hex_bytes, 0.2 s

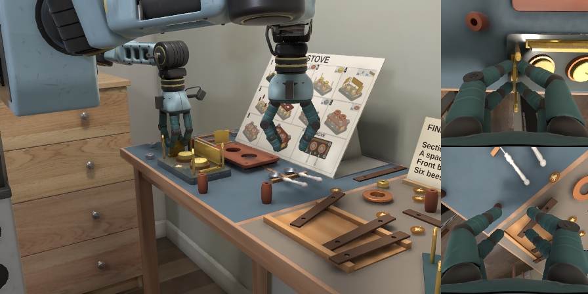R 129 235 861, 0 100 0, 98 0 -20, 33, tips 19 -25 131, 19 25 131, -19 24 131, -19 -24 131. L -123 303 1141, 0 100 0, 54 0 -84, 1, tips 19 9 130, 19 -8 131, -19 -9 130, -19 8 131. Base. Camera 1179, -1 27 96, 100 3 0

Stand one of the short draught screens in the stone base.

800800800800800800B398008008008008008008008008008008008007FA8057F4800800800EEE8008318048007C38058007CF80480083D805800800800
